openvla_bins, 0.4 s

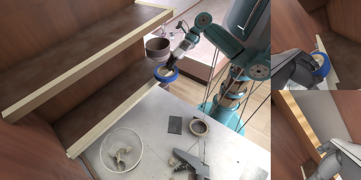R 62 -676 404, -8 92 -39, -98 -1 18, 96, tips 15 -12 123, 21 106 124, 4 106 125. L 170 -118 705, -21 57 80, 55 -60 58, 11, tips 16 -35 124, 23 -61 125, 5 -60 125. Camera 777, -16 -65 -75

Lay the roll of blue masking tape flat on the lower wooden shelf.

128 128 128 128 128 128 255 128 128 128 128 128 128 128 128 128 68 104 163 127 129 128 0 128 128 128 128 128 128 128 128 128
